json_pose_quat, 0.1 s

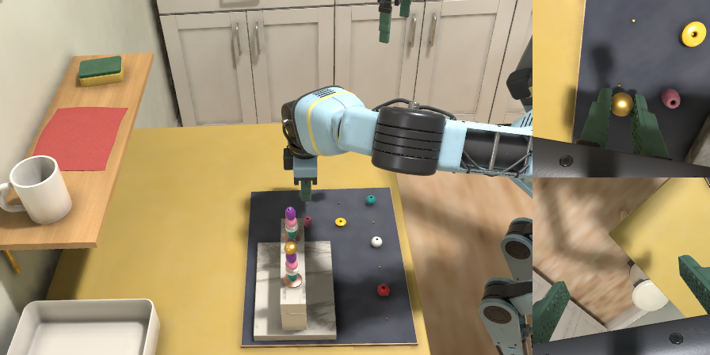R 499 -3 297, 0 0 -100, 0 100 0, 110. L 552 331 55, 1 0 -100, -46 89 -1, 20. Camera 110 1140 974, 41 -60 -69, -86 -50 -7
{"right": {"position": [0.499, -0.003, 0.297], "rotation": [0.000, 0.000, 1.000, 0.000], "gripper": 0.110}, "left": {"position": [0.552, 0.331, 0.055], "rotation": [0.004, -0.235, 0.972, -0.004], "gripper": 0.020}}

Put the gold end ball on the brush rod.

{"right": {"position": [0.498, -0.003, 0.297]}, "left": {"position": [0.547, 0.343, 0.097], "rotation": [0.004, -0.302, 0.953, -0.003], "gripper": 0.000}}
